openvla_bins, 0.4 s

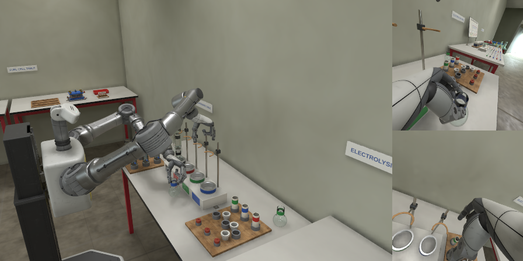R 40 40 1479, 1 91 42, 98 -10 19, 51, tips 11 5 134, 16 97 136, 7 47 81, -11 43 72. L -112 263 1568, -15 91 -39, -97 -7 23, 28, tips 15 -27 134, 27 -71 135, 7 -71 135, -11 -45 61. Base. Camera 924, -2 -94 -35

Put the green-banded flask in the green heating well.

174 164 115 150 154 141 88 129 141 128 128 114 128 128 128 127 128 128 127 138 100 112 127 85 111 32 128 128 128 128 128 128 128 128 128 128 127 128 128 128 128
